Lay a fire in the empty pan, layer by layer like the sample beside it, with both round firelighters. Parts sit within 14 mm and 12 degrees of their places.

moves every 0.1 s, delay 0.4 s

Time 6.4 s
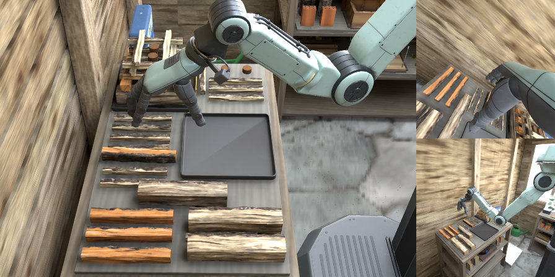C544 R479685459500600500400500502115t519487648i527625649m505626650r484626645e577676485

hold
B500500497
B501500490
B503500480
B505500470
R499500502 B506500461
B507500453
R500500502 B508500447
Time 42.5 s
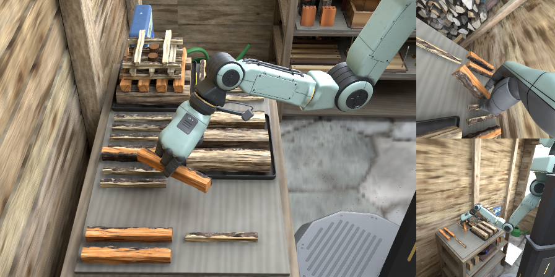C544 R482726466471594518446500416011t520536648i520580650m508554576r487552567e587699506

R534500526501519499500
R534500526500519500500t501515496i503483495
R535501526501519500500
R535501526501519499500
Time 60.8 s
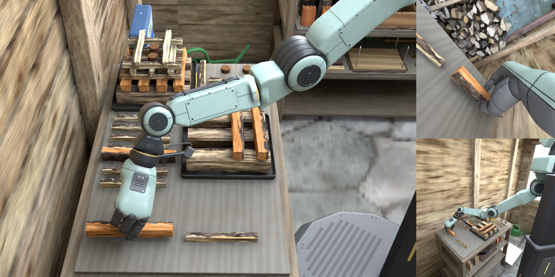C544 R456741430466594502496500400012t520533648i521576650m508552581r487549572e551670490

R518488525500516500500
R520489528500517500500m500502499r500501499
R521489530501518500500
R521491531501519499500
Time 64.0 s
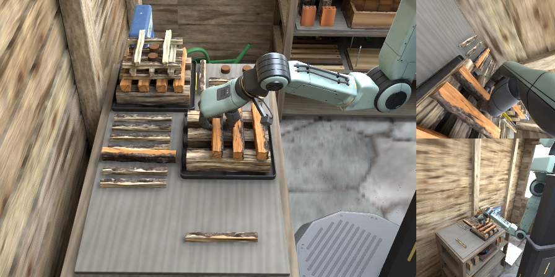C544 R506733507500594535400500500013t521533648i521577650m508554576r487552567e614706515

Rt500497500i500503500
Rt500496500i500504500
Ri500502500
Rt500498500
hold
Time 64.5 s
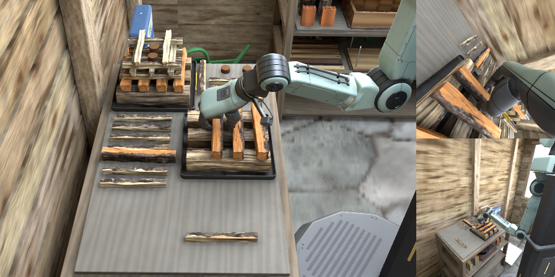C544 R506733507500594535400500500017t520531648i521579650m508554576r487552567e614706515

R500497500500499500500
R499487500500497500500t500501500
R496479499499495500500i500501500m500499503r500499503
R489483497498490500500t499502500i499501500m500498508r500499506
R482489497498484500500m500498509r500499506
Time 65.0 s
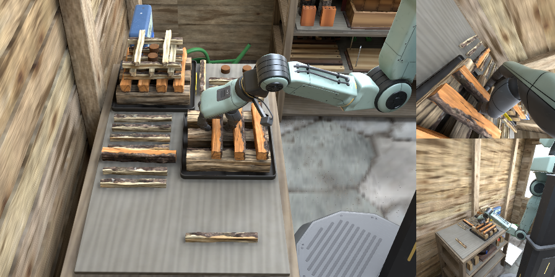C544 R506733507500594535400500500021t520528648i521582650m508554576r487552567e614706515

R479494496498482499500m500499508r500499507
R478496496498482499500m500500503r500499506
R477498496498482500500m500500503r500498505
R477499495498483500500m499500503r500499503
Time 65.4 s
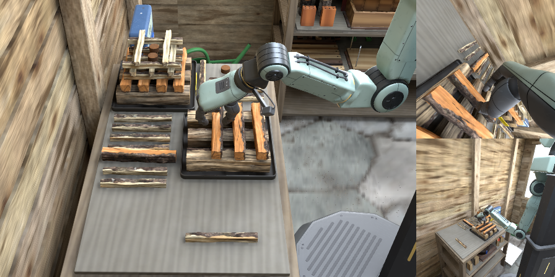C544 R504727506497594533400500491020t520529648i521582650m508553579r487551570e611706514

R478500495498483499500
R478500496498482499500m500501502
R477501496497482499500m500501501
R477501496497482499500
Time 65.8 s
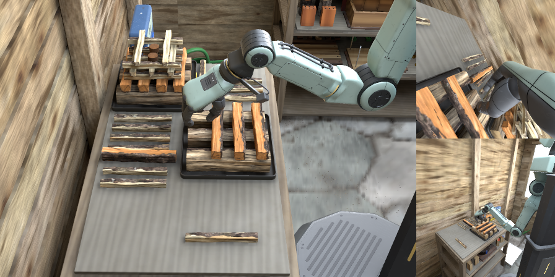C544 R494725504489595529407501464018t519530648i520583650m508552587r487549578e604704515

R477502496498482499500
R477503496498483499500
R477503495498483499500
R477503496498482499500
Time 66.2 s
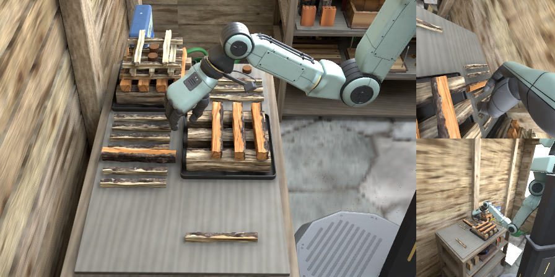C544 R484725502484596523420501440019t519530648i520583650m508552590r487548580e593702516

R478504496499482498500
R478506496499482498500
R478507496499483499500
R478507496499483499500
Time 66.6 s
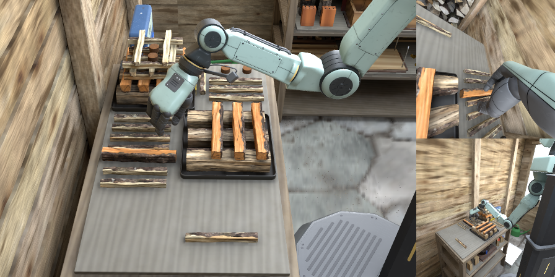C544 R473727499481597515439501421019t519530648i520583650m508552590r487548580e580697518

R480508496499484498500
R483509497499485498500
R487511498499486499500
R490513499499487499500
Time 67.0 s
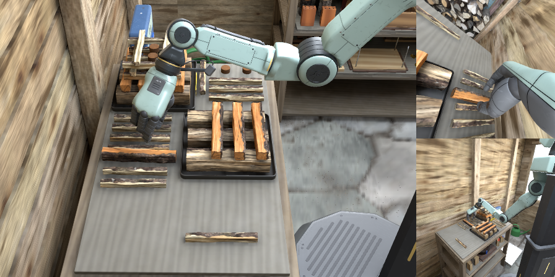C544 R463729497481598509463501407019t519530648i520583650m508552590r487549580e566688520

R493513499500489499500
R497507500500494499500
R500502500500498500500
hold
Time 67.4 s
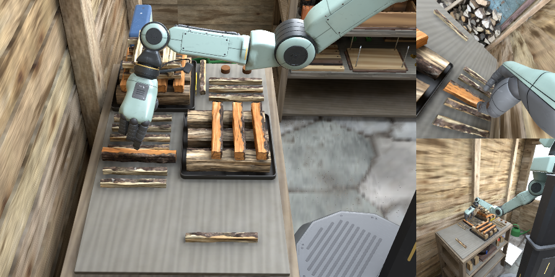C544 R456734495482598503486500401019t519530648i520583650m508552590r487549580e551676521

hold
R501513499500501500500
R501525499
R501522499500501500500
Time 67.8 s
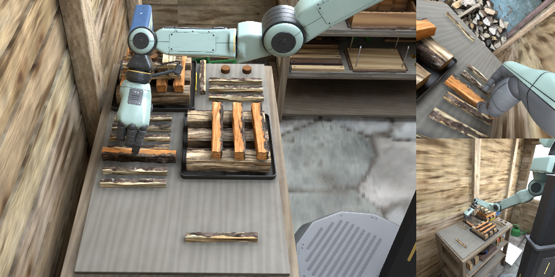C544 R454737495483599501497500400019t519530648i520583650m508552590r487548580e545669521

R500512500
R501507498
R501507497i500497500
R500508497t501503501i500494500
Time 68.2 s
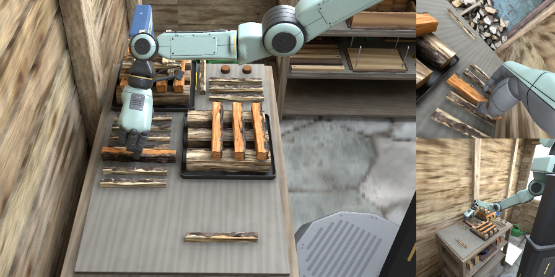C544 R454743494483599501496500400019t519530648i520583650m508552590r487548580e544668521

R501508497i500494500
R501509498i501493500
Rt501507500i501494500
Ri501493500
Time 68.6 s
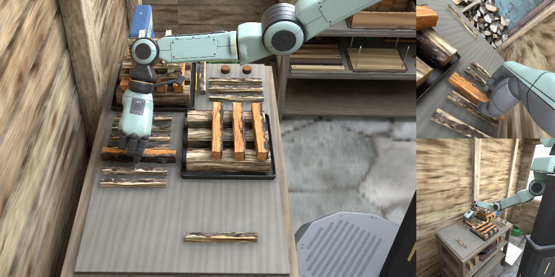C544 R454744494482598502495501400019t518529648i520582650m508552590r487548580e544667521

Rt501506499i501496499
Rt501512497i501490496m500500497r500500498
Rt501518495i502485494m500499496r500500496
Rt501521495i502484494m500500496
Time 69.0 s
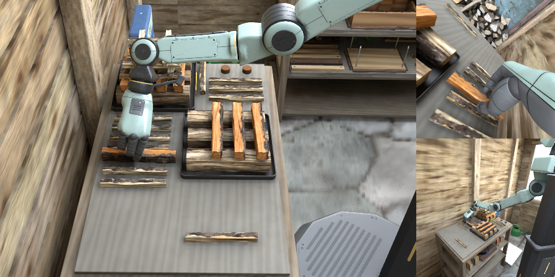C544 R454744494482598503495502400016t519529649i521575651m508553590r487548580e544667520

Rt502520495m500500496r500500496
R502508499t501515497i502489497r500500498
R501504499499500500500t500505499i500496499m500499500r500500501
R500499500500500500500t500499500i500501500m500500502
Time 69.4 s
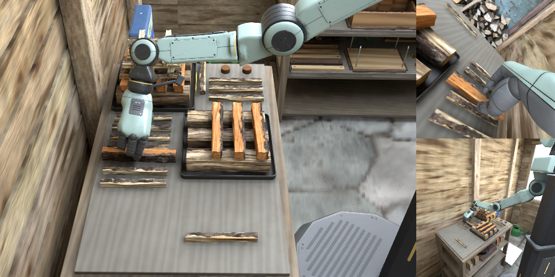C544 R454744494482598503495502400014t519529649i521572650m508553587r487549578e544667520

R500496500
R500493500t500499500
R501485500t500499500i500501500m500500501
R501479500500500500500t500497500i499505500r500500501
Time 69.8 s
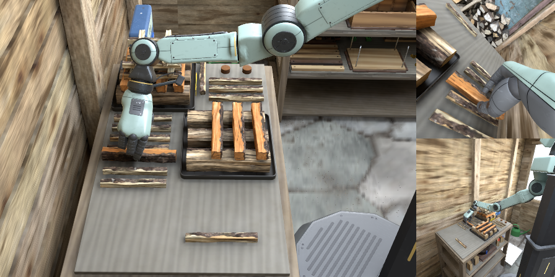C544 R454744494482598503495502400014t519529649i521573650m508553584r487549575e544668520

R501485500i499509500m500500502r500500502
Rt501500500m500500502r500500503
Rt500502500m500500502
Rt500504500
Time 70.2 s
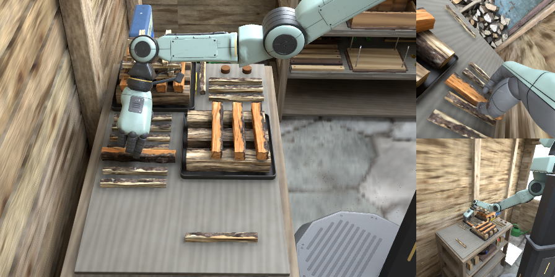C544 R454741493482598503495502400016t519528649i521573650m508553586r487549576e545670520

R500501500t500504500i499500500m500500501
R500508500499500500500
R500514501498499500500t501507499i501494499m500500499r500500499
R501515501t500502500i500499500m500500501r500500501
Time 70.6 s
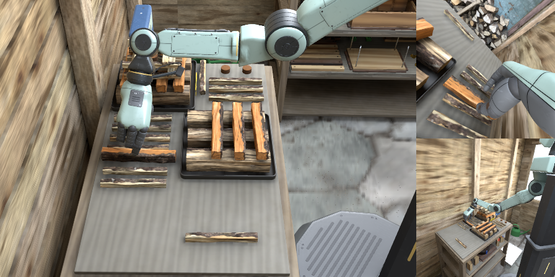C544 R454737493482598503495502400021t519527649i520582650m508553589r487548579e546670520

R500512501t500506499i500496499m500500499r500500499
R500507499t499498500i499502501m500500501r500500501
R500502498t500498500
R500501496
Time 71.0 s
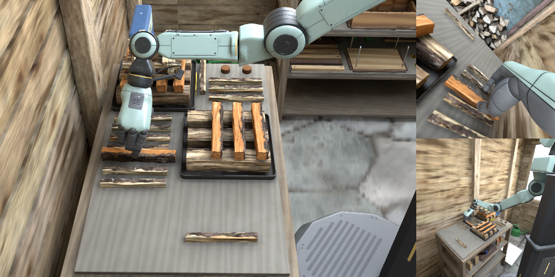C544 R454740493482598502495501400016t520531649i520581650m508553589r487549579e545669521

R500501495
R500501494
R500501495
R500501497
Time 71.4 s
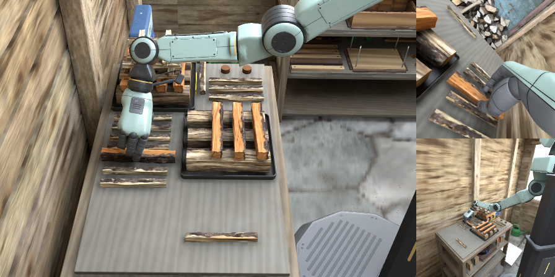C544 R454743493482598501496501400015t519532648i520581650m508552589r487549580e544668521

hold
Rt501502501
hold
hold
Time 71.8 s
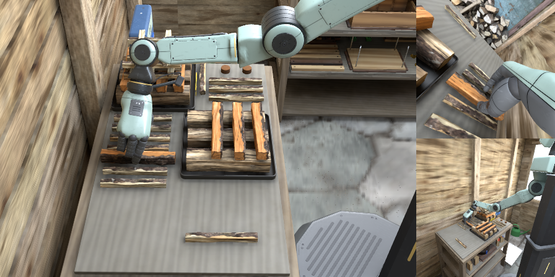C544 R454743491482598501496501400017t519530648i520581650m508552590r487549580e544668520

Rt501503500
R499503499
R499505500t501503499
R499506501t501503499
R500504502
R501503502t500502500i500498500
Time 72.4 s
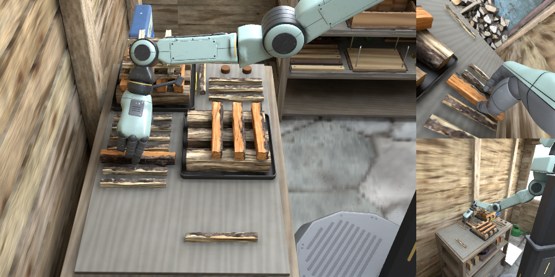C544 R454743491482598502496501400017t519530650i520581650m508552590r487549580e544668519

R501504502t499504500i500499500
R500503501t499501500i500498500
Rt500507498i501492498m500500498r500500498
Rt501512496i502486496m500499496r500500496
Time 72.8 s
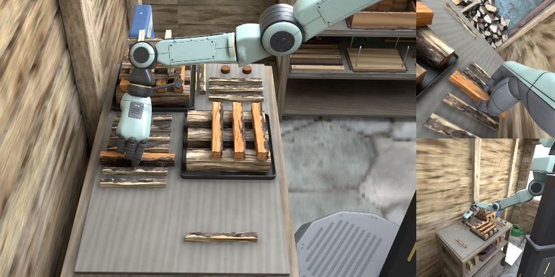C544 R454745491482598501496501400014t520533649i520581650m508552590r487549580e543667520

R500501500t502516495i503483495
Rm500500496r500500496
Rt502516496m500500496r500500497
Rm500500496r500500497
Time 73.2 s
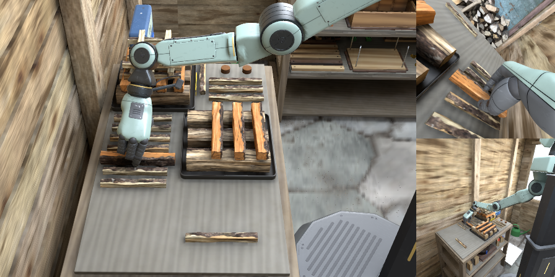C544 R454746492482598501496500400012t519534649i520579650m508552589r487549579e543666520

Rm500500496r500500497
hold
R500500500m500500496r500501497
R500491500500502499500
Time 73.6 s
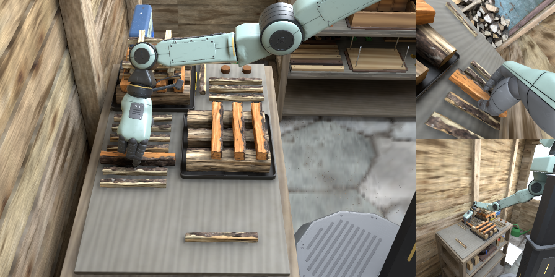C544 R454746492482598501496500400011t520535648i521579650m508552583r487549574e543666520

R500480500500504499500m500501497r500501497
R502476500500508500500
R504478501500512500500m500502498r500501498
R507482502500515500500
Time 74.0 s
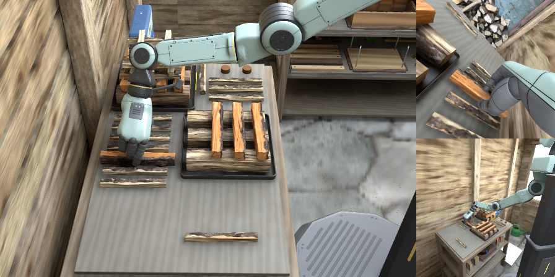C544 R454746492483598501495500400011t520535648i521579650m508552579r487549571e543666520

R508483503500517500500r499502499
R512484504500518500500
R514485505500518500500
R516488505500518500500
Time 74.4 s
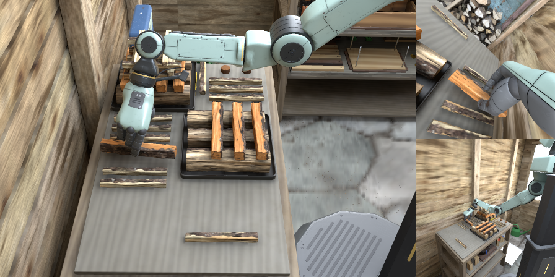C544 R455736492483598504481500402012t520535648i521579650m508554576r487550568e550674519

R517489506500517500500
R518491506500517500500
R518493507500518500500
R518494507500518500500
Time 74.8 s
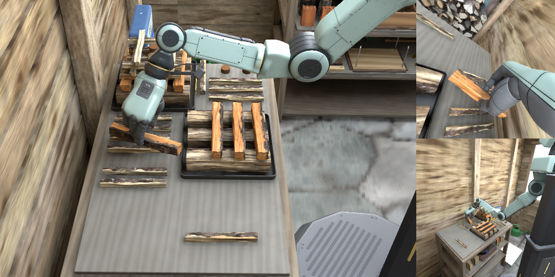C544 R460729494485598508455500411012t520535648i521579650m508554576r486552567e561685519

R518495506500518500500t503516496
R519496506500517500500
R519497507501517500500
R519498508501518499500
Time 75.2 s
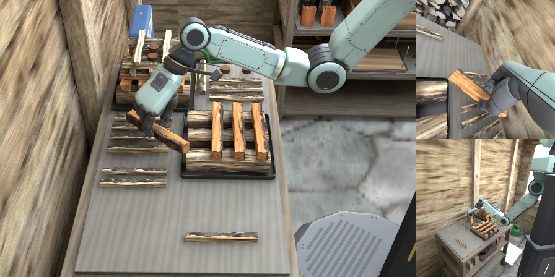C544 R468726498487598512432500426012t520535648i521579650m508554576r486552567e573693518

R519499507500518499500
R519500507500517500500
R519501507501517500500
R519502507501518500500
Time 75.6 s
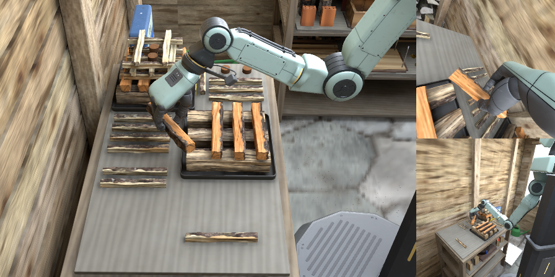C544 R476724501490598515415500447012t521535648i521579650m508554576r486552567e584698516

R519504507500518500500
R517507506500517499500
R514511505500517499500
R510510504501513500500
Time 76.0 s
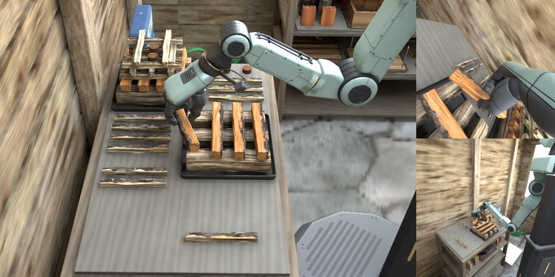C544 R485724504495598517404500472012t521535648i521579650m508554576r486552567e593702515

R504504502501506500500
hold
R500500500
hold
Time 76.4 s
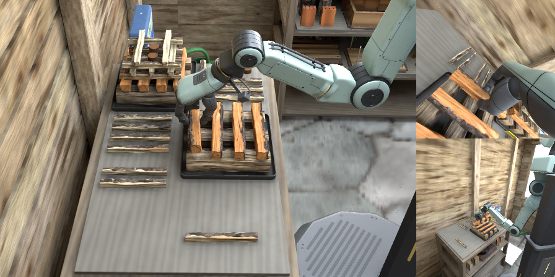C544 R492728507500599517400500498012t521535648i521579650m508554576r486552567e600704514

hold
R500505500500498500500
R500511500500497500500
R501511500
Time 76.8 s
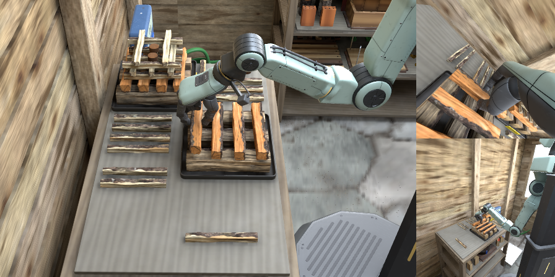C544 R493728507500598518400500501012t521535648i521579650m508554576r486552567e602704514

R501506500500499500500t501512497i501488497
R500503500t500504499i500496499
Rt500499500i500501500
hold
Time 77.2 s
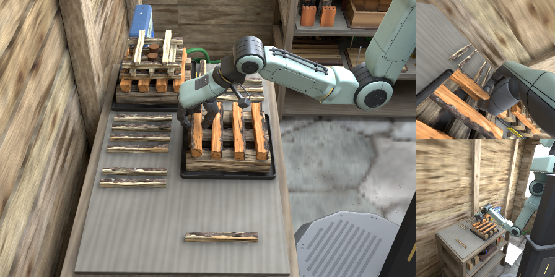C544 R493732507500598518400500498012t521535648i521579650m508554576r486552567e603704514

Rt500499500
Rt500499500i500501500
Rt500497500i500503500
R500499500
R500489500500498500500t500497500m500500501r500499501
